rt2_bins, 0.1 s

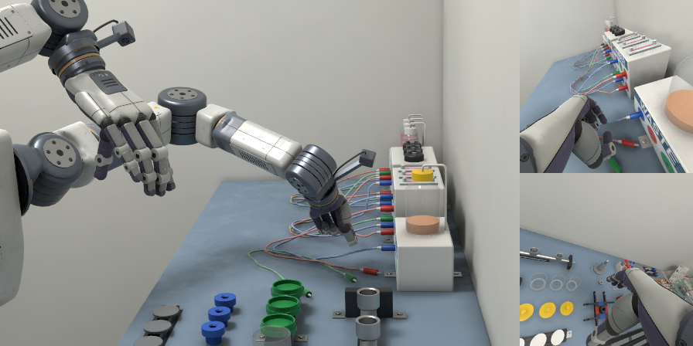R 444 76 345, 0 0 -100, 100 0 0, 96, tips 15 -12 123, 21 106 124, 4 106 125, -13 107 122, -28 104 102. L 371 693 59, 28 24 -93, 64 -77 0, 6, tips 17 -32 107, 18 -62 108, 6 -44 74, -10 -41 66, -21 -39 60. Base. Camera 1240 -638 614, -61 75 -25, 78 62 -5

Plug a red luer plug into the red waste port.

0 128 128 128 128 128 128 0 128 128 128 128 128 128 128 128 128 128 128 128 128 128 128 129 127 124 128 128 128 240 128 128 128 128 128 128 128 128 128 128 128 128 128 128 128 128 128 128
